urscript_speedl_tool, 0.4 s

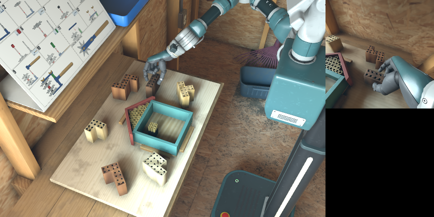R -46 990 1019, -17 89 -43, -93 0 37, 23, tips 15 21 124, 15 74 125, 6 44 74, -10 41 66, -21 39 60. Base. Camera 1077, 0 75 66, 100 1 0

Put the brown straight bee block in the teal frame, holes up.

speedl(in_tool([0.000, 0.000, 0.000, 0.00, 0.00, 0.00]), a=5)
rq_move(217)
set_thumb([0.000, 0.013, 0.000])
set_index([0.000, -0.012, 0.000])
set_middle([0.000, 0.000, 0.000])
set_ring([0.000, 0.000, 0.000])
set_little([0.000, 0.000, 0.000])
set_base([0.000, 0.000, 0.000])
